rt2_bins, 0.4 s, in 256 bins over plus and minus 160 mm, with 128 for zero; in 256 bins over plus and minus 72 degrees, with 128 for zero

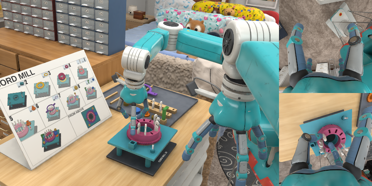R 440 -261 878, -1 -17 -98, -100 6 0, 25, tips 0 -19 123, 95 0 110, 0 19 123, -91 0 113. L 304 160 1045, 0 0 -100, 0 -100 0, 126, tips 0 73 123, 73 0 123, 0 -73 123, -73 0 123. Base. Camera 520 581 1380, -10 -89 -44, -99 9 5

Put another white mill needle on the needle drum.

0 105 88 157 129 127 147 204 128 128 128 128 128 128 128 128 128 128 128 128 128 128 128 128 128 128 0 128 128 128 128 128 128 128 128 128 128 128 128 128 128 128
